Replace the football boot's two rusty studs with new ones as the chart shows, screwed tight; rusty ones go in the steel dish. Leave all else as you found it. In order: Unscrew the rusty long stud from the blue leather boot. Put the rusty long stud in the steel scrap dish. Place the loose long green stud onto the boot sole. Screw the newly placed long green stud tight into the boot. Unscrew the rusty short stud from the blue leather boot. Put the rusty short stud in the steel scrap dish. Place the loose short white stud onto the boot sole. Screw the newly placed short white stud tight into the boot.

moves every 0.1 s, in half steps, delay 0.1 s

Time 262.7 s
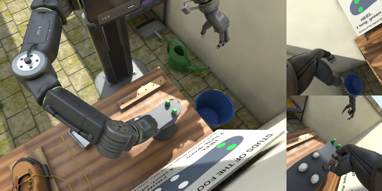C564 R495660298501600500577499564010t512528604i521552605m504550605r491536547l482535542e421614327 L555644377500600500424500565053t513493604i520428606m505428605r492466555l482467550e576584457

Rt502510497
Rt501511497i498491497m501497499
Rt501514495i498490496m500495498
R494492503t502519493i497488496m500494498
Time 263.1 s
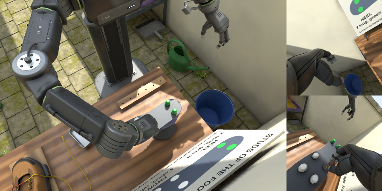C564 R495659299500600501577500564012t513527604i520552605m505551605r491536547l482535542e421614327 L556644376500600500424500565053t513493604i520428606m505428605r492466555l482467550e576584457

R484474503500504500500
R465460507500508500500m500494497
R431464512500512500500
R399482517500514500500t502517494i499489496
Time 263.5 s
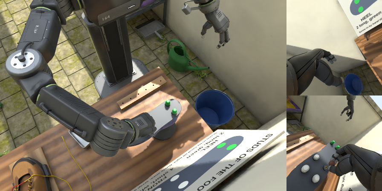C564 R491654299500600500579500562011t513528604i519552605m505550605r491536547l482535542e418612327 L556644376500600500424500565053t513493604i520428606m505428605r492466555l482467550e576584457

R377506519500516500500t502516494m500495498e369502520
R369526520500518500500e368510528
R371542520502518500500t502515495e373518538
R375554521502518500500e383526543
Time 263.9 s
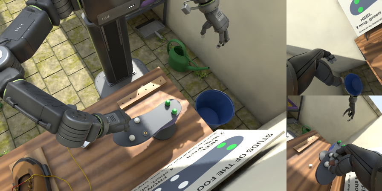C564 R471656302500600499584500554011t513528604i521552605m505550605r491536547l482535542e397612330 L555644376500600500424500565053t513493604i520428606m505428605r492466555l482467550e576584457

R379564521502518500500t502514495i497490496m500496498e394528548
R383572519502516502500
R387578518502516502500
R395586518500518500500t502516494i498489496m500495498
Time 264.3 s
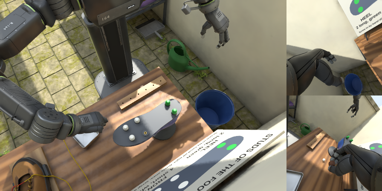C564 R451667305500600500590500544011t513527604i520552605m505551604r491536547l482535542e377617339 L555644376500600500424500565053t513493604i520428606m505428605r492466555l482467550e576584457

R403596517500518500500t503520492i498487495m500493497
R415600516500518500500t503522491m499492497
R433600512500516502500
R451594511500514502500i498486495
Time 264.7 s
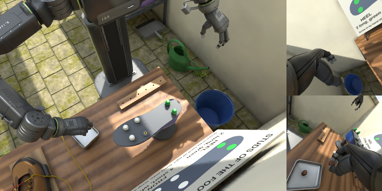C564 R436681307501600500593499536011t513528604i520552605m505550604r491536547l482535542e365622348 L555644376500600500424500565053t513493604i520428606m505428605r492466555l482467550e576584457

R470580507500510502500t502520492m500493497
R482562506500508500500t502518493i498487495m501494497
R492536503t502517494i497488496m501495498
Rt502515495i497489496m501496498
